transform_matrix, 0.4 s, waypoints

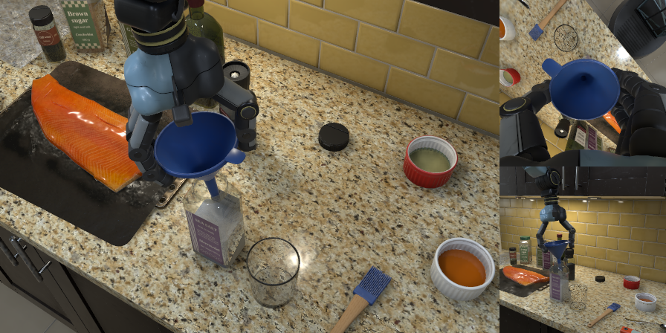R 520 -153 255, 1 -16 -99, -66 74 -12, 99, tips 0 -62 176, 30 52 178, 0 60 178, -30 52 178. Camera 146 -484 835, 51 35 -78, 52 -85 -3
matrix: -0.754 -0.657 0.007 0.520 -0.649 0.744 -0.156 -0.153 0.097 -0.122 -0.988 0.255; gripper: 0.099; thumb: 0.000 -0.062 0.176; index: 0.030 0.052 0.178; middle: 0.000 0.060 0.178; ring: -0.030 0.052 0.178

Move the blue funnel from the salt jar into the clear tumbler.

matrix: -0.753 -0.658 0.003 0.519 -0.650 0.744 -0.159 -0.148 0.102 -0.122 -0.987 0.305; gripper: 0.082; thumb: 0.000 -0.054 0.176; index: 0.030 0.046 0.178; middle: 0.000 0.049 0.178; ring: -0.030 0.047 0.178
